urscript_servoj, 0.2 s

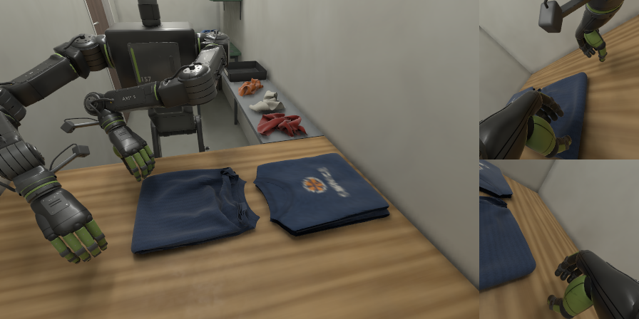R joints 72 40 -77 78 82 -40 -7, 633 -143 83, 15 13 -98, 74 64 20, 36, tips 15 21 124, 21 72 125, 4 72 125, -12 73 122, -28 75 109. L joints 87 -14 -103 91 54 -116 137, 415 -84 85, 18 12 -98, -80 -56 -22, 36, tips 15 -21 125, 21 -72 126, 4 -72 125, -13 -72 121, -28 -75 109. Torso joints 361. Base. Camera 978 104 547, -76 17 -62, 21 98 2
servoj([1.2633, 0.6930, -1.3387, 1.3528, 1.4273, -0.7028, -0.1237]) # right
rq_move(160) # right
set_thumb([0.015, 0.021, 0.124]) # right
set_index([0.021, 0.072, 0.125]) # right
set_middle([0.004, 0.072, 0.125]) # right
set_ring([-0.012, 0.073, 0.122]) # right
set_little([-0.028, 0.075, 0.109]) # right
servoj([1.5117, -0.2396, -1.7978, 1.5897, 0.9400, -2.0274, 2.3844]) # left
rq_move(159) # left
set_thumb([0.015, -0.021, 0.125]) # left
set_index([0.021, -0.072, 0.126]) # left
set_middle([0.004, -0.072, 0.125]) # left
set_ring([-0.013, -0.072, 0.121]) # left
set_little([-0.028, -0.075, 0.109]) # left
set_torso([0.361])
set_base([0.000, 0.000, 0.0000])

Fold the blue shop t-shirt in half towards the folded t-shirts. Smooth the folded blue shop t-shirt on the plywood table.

servoj([1.2632, 0.6897, -1.3384, 1.3475, 1.4292, -0.7031, -0.1273]) # right
rq_move(159) # right
set_middle([0.005, 0.072, 0.125]) # right
set_ring([-0.013, 0.072, 0.121]) # right
servoj([1.5114, -0.2397, -1.7983, 1.5868, 0.9396, -2.0252, 2.3819]) # left
set_base([-0.010, -0.041, 0.1008])
